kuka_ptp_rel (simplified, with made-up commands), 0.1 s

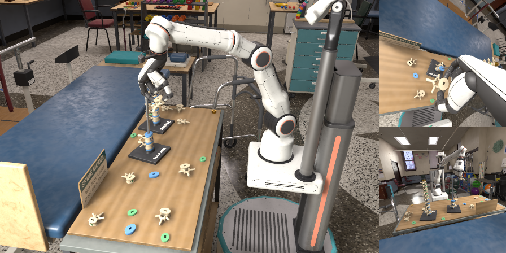R joints -30 19 58 -63 126 9, 553 235 343, -39 4 -92, 80 -49 -36, 26, tips 23 33 156, 24 98 156, 9 64 90, -14 60 80, -31 59 72. Torso joints 357. Base. Camera 225 1431 903, 15 -87 -48, -98 -18 0

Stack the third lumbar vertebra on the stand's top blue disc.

PTP_REL {A1 -0.06, A2 -0.18, A3 -0.27, A4 -3.43, A5 2.28, A6 4.04}
GRIP(11.3)
